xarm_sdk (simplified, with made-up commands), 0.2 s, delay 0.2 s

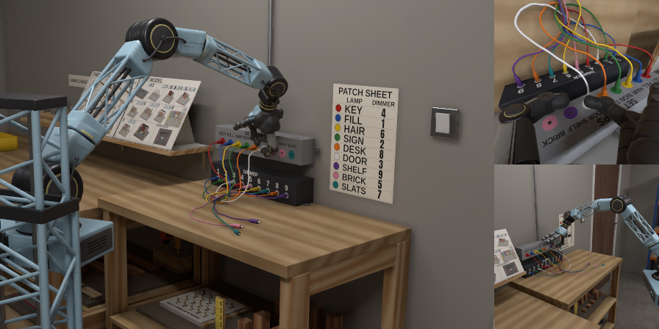R 878 -264 186, 41 29 -86, 49 73 48, 23, tips 0 -24 158, 30 124 157, 0 22 160, -30 125 156. Base. Camera -1297 -1089 573, 91 37 -19, 38 -93 1
arm.set_servo_cartesian([878.1, -263.7, 185.7, 151.2, 9.1, 141.4])
arm.set_gripper_position(129)
arm.move_thumb(0.0, -24.1, 158.1)
arm.move_index(30.3, 124.5, 157.1)
arm.move_middle(0.0, 22.3, 159.8)
arm.move_ring(-30.3, 124.8, 156.5)
base.move(0.0, 0.0, 0.0)

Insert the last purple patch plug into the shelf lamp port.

arm.set_servo_cartesian([778.8, -294.8, 155.5, 160.1, 10.7, 119.3])
arm.set_gripper_position(128)
arm.move_thumb(0.0, -23.9, 158.2)
arm.move_index(30.3, 124.6, 158.0)
arm.move_middle(0.0, 22.9, 159.4)
arm.move_ring(-30.3, 124.7, 156.6)
base.move(0.1, 0.0, 0.0)
